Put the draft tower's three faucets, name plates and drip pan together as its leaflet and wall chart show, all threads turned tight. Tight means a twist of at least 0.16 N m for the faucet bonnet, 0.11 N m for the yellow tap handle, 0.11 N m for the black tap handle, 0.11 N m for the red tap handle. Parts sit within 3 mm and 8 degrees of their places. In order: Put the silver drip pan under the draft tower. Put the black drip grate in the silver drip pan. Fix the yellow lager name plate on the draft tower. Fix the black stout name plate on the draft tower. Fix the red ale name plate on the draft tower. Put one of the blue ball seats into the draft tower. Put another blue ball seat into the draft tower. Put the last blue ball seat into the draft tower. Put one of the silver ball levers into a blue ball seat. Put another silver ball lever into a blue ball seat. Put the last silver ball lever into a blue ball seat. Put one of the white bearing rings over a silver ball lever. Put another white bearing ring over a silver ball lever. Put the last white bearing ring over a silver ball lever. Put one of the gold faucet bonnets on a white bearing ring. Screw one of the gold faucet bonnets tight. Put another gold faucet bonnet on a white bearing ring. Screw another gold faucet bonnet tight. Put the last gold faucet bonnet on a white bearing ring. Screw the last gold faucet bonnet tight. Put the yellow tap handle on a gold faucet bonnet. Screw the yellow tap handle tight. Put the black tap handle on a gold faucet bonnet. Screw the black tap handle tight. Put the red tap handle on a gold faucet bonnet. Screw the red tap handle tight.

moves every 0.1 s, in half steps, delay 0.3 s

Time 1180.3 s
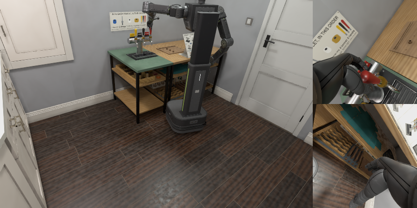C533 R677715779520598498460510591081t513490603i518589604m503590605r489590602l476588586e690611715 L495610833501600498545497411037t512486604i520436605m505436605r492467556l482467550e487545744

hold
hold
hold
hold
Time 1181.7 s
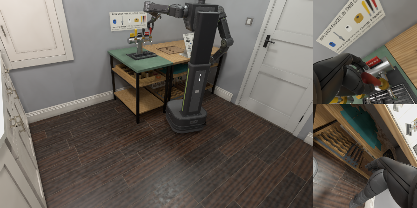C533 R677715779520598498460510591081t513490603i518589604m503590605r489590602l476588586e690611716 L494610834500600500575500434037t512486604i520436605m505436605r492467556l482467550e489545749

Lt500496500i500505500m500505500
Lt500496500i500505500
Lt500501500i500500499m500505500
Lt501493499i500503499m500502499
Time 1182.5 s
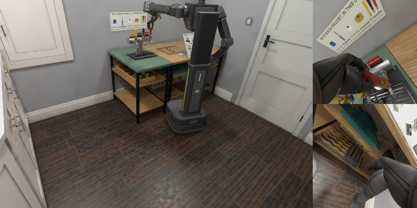C533 R677715779520598498460510591081t513490603i518589604m503590605r489590602l476588586e690611716 L494610833500600500575500434024t512481605i520444605m505445605r492467556l482467550e489545747

L503498496500594500500r500500498l500500498e487498453
L503498496499604498500t502477492i498514496m500511496r500500498
L501500497499606498500t502474490i498515495m499511495r500500498l500500498
L501500497500608500500t502472489m499512495r500500498
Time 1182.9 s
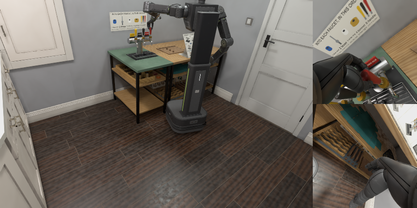C533 R677715779520598498460510591081t513490603i518589604m503590605r489590602l476588586e690611716 L494610833500600499558500418022t513478604i520444605m505445605r492467553l482467547e487545742

L499498498502608499500r500500498l500499498
L499498498504602498500i498516495r500500498
L502498499504572498500r500499498
L502498499504540498500
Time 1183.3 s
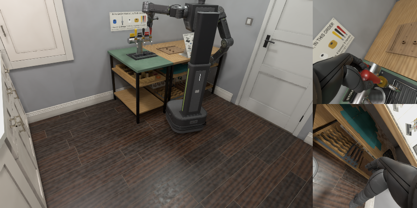C533 R677715779520598498460510591081t513490603i518589604m503590605r489590602l476588586e690611715 L495610833499600498499498400021t513478604i520444605m504445604r492467550l482467545e486546739

hold
Lt501473490r499499499l500499499
hold
hold
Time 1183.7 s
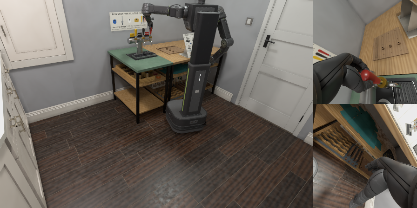C533 R677715779520598498460510591081t513490603i518589604m503590605r490590602l476588586e690611715 L494610833500600500461500408021t513478604i520444606m504445604r492466548l482466544e487548740

L503498496498534501500
L503498496498570501500r500499499
L503498496498596501500e521522563
L504498498499600498500
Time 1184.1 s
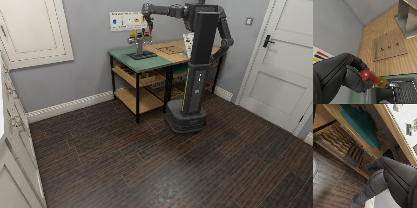C533 R677715779520598498460510591081t513490603i518589604m503590605r489590602l476588586e690611715 L494610833500600500460500408021t512478604i520444606m504445605r491465547l482465543e487549741

L504498498501572497500
L504498498502540499500
hold
hold
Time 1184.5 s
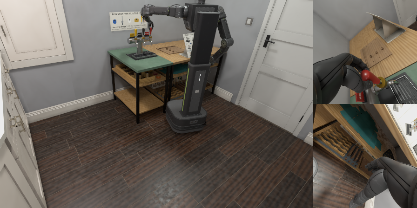C533 R677715779520598498460510591081t513490603i518589604m503590605r489590602l476588586e690611715 L494610833499600499424499435021t512478604i520444606m504445605r491464547l482465543e489552749

hold
hold
Lt501486496i499508498m500506498
Lt500499500i500500501m500501500
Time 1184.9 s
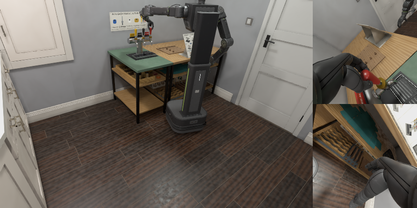C533 R677715779520598498460510591081t513490603i518589604m503590605r489590602l476588586e690611715 L494610833500600500414500449021t512478604i520444606m504445605r491464547l482465543e491553753

Lt500501500i500499500m500499500
Lt500501500i500499500m500498500
Lt500501499i500498499m500498499
Lt500502500i500497500m500497500
Lt500507499i500493499m500492500r500500502l500501502
Lt501505500i500494500m501493501r500501503l501502503
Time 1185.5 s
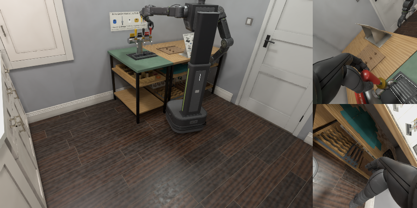C533 R677715779520598498460510591081t513490603i518589604m503590605r490590602l476588586e690611715 L494610833500600500414500449025t512481605i520442606m504443605r491464547l482465543e491553753

Lm501496500r500502506l500501503
Lt501500500i500499500r500501505
L502498499500476500500r500500503l500500501
L500498500498436501500r500500502l500500501e479482450
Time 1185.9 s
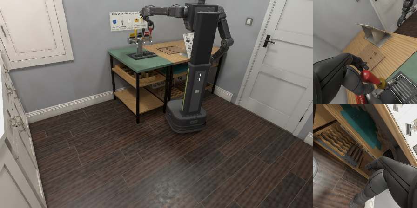C533 R677715779520598498460510591081t513490603i518589604m503590605r489590602l476588586e690611715 L494610833500600500414500449038t512486604i520436605m505436605r491465549l482466545e491553753

L500498500500400500500r500500502l500500501
L502498499501380502500l500500501
L504496500503376501500l500500501e484458443
L505496502504380500500r500500501l500500501
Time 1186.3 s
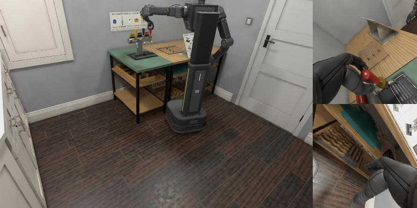C533 R677715779520598498460510591081t513490603i518589604m503590605r489590602l476588586e690611715 L494610833499600499426498433037t513486604i520436605m505436605r492466554l482466547e490552750

L508496503504384500500l501500501e496476484
L507496505504382500500l501500501
L504494507505378502500
L501494506505372502500l500500501
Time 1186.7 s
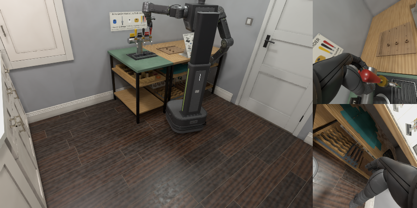C533 R677715779520598498460510591081t513490603i518589604m503590605r489590602l476588586e690611715 L494610833499600497496497400037t513486604i520436605m505436605r492466555l482466548e486545740

L500494504505382504500
L501496502505420504500
L502496499502460504500
Ll500501501
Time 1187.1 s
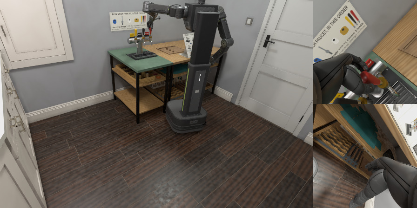C533 R677715779520598498460510591081t513490603i518589604m503590605r489590602l476588586e690611715 L494610834501600499556498417037t513486604i520436605m505436605r492466556l482466549e487545743

hold
hold
L499500494i500501500
L498500492t500496501i500505500m500504501
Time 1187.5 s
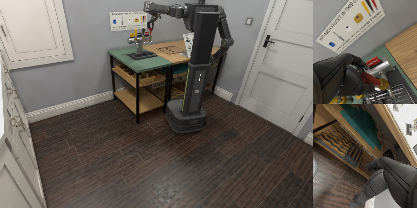C533 R677715779520598498460510591081t513490603i518589604m503590605r489590602l476588586e690611715 L494610834500600500575500434037t513486604i520436605m505436605r492466556l482467550e489545748

L497498490
Lt500496500i500505500m500505500
Lt500495500i500505500m500506500
Lt500495500i500505500m500506500
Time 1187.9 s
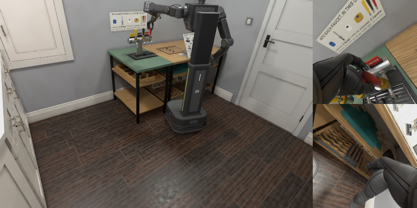C533 R677715779520598498460510591081t513490603i518589604m503590605r489590602l476588586e690611715 L494610833500600500575500434032t513483605i520440605m505439606r492466556l482467550e489545748

Li500505500m500505500
Lt500501500i499500500m500506500
Lt500488497i499505498m500505498r500500499l501500499
L502500499500506500500t502477493i498510497m500508496r500500497l501500498
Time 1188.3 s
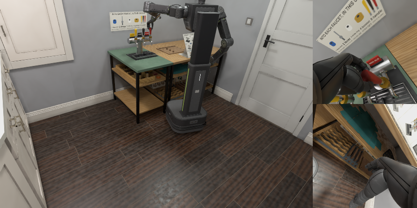C533 R677715779520598498460510591081t513490603i518589604m503590605r489590602l476588586e690611715 L494610833500600500575500434024t513481605i520443606m505444606r492466556l482467550e489545747

L502500499500534500500t502476492i499510497
L504498498500568500500t502479493m500508496l501500498e488498463
L503498496500592500500t501479493i499511497m499509496r500500498l501500498
L501498497502598499500t501477492i498513496m499511495r500500498
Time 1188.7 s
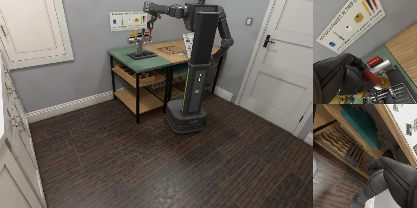C533 R677715779520598498460510591081t513490603i518589604m503590605r489590602l476588586e690611715 L494610833500600500571500430021t513479604i520444605m505445605r492466553l482467549e488545746

L499498498503572501500t500474490i498515495m500512495r500500498l500500498
Lt499473490i498516495r500500498l500500498
Lt497473490r500500498
Lt496473490r500500498l500499498
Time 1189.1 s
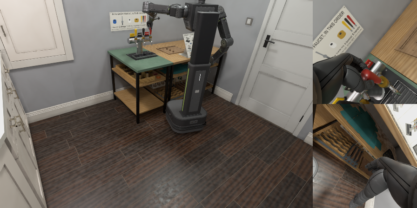C533 R677715779520598498460510591081t513490603i518589604m503590605r490590602l476588586e690611716 L494610833500600499528499404021t517478604i520443605m505447605r492466551l483467546e486545740

L503498496500502500500
Lt495473489r500499498
hold
hold
Lt494473489r500499499l500499499
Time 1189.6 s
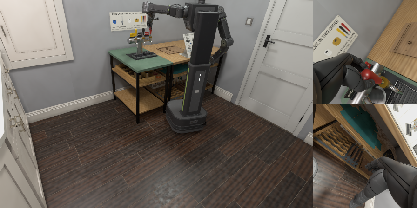C533 R677715779520598498460510591081t513490603i518589604m503590605r489590602l476588586e690611716 L493610833499600500523500403021t517478604i520443605m505447605r492466548l482466544e486545739

hold
L504498495
hold
L504498495t495473489r499499500
hold
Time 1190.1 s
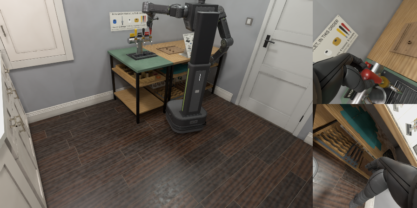C533 R677715779520598498460510591081t513490603i518589604m503590605r490590602l476588586e690611716 L493610833499600500523500403021t517478604i520443606m505446605r492465547l482466543e486545739

hold
Lt498486496i499508498m500506498
Lt501500500i500501500m500501500r501500500
Lt501501500i500499500m500499500
Lt500501500i500499500m500498500
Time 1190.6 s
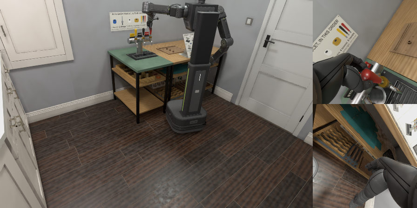C533 R677715779520598498460510591081t513490603i518589604m503590605r489590602l476588586e690611716 L494610833499600500523500403021t513478604i521443606m506446605r491464547l482465543e486545738

Lt500501500i500498500m500497500
Lt500502500i500498500m500497500
Lt499507500i499493500m500492500r500502502l500500502
Lt499505500i499495500r499501503l500501502
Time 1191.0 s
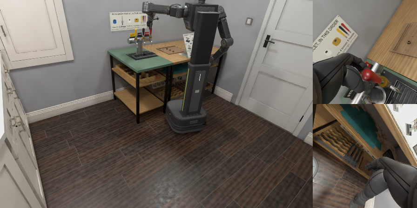C533 R677715779520598498460510591081t513490603i518589604m503590605r489590602l476588586e690611716 L494610832499600500522500403025t514480605i521441606m506445605r492464547l482465543e486545738

Ll500502505
Li500500499m500498500r500501505l500500503
Lr500501504l500500502
Lr500500504l500500501
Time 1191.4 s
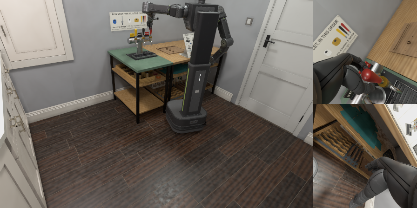C533 R677715779520598498460510591081t513490603i518589604m503590605r489590602l476588586e690611716 L494610832499600500522500403037t513485605i520435606m506437605r492466550l482466545e486545738

L504498498499476498500r500500502l500500501
L504500500499432498500l500500501
L503498501500416500500r500500501l500500501e512492541
L504496503502436504500l501501502
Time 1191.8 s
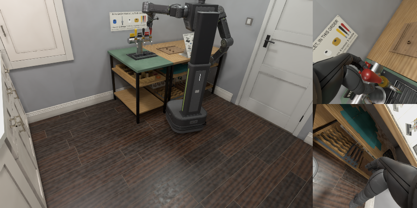C533 R677715779520598498460510591081t513490603i518589604m503590605r489590602l476588586e690611716 L494610832499600500523500403037t513486605i520436605m506436605r492466554l482467548e486545738

hold
hold
hold
hold
